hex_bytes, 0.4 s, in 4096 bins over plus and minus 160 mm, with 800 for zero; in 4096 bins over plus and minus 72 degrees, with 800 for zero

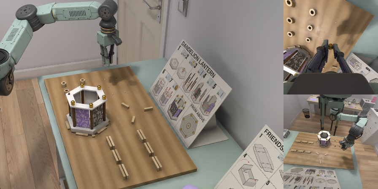R -107 886 1499, 1 100 1, 75 -1 66, 15. Base. Camera 1054, 3 58 81, 100 -5 0

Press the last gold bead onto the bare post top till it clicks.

67B3C2700800800800E37800800800
